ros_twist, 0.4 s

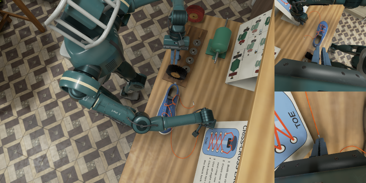R 626 -131 36, 7 5 -100, -100 7 -6, 3. L 400 58 308, 11 -53 -84, -98 -19 -1, 8. Base. Camera 471 -415 1252, -19 28 -94, 94 32 -10

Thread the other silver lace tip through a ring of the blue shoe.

right_twist: {linear: {x: -0.037, y: -0.020, z: 0.190}, angular: {x: -0.17, y: -0.47, z: 1.24}}
right_gripper: {position: 0.000}
left_twist: {linear: {x: 0.000, y: 0.000, z: 0.000}, angular: {x: 0.00, y: 0.00, z: 0.00}}
left_gripper: {position: 0.009}
cmd_vel: {linear: {x: 0.000, y: 0.000}, angular: {z: 0.000}}
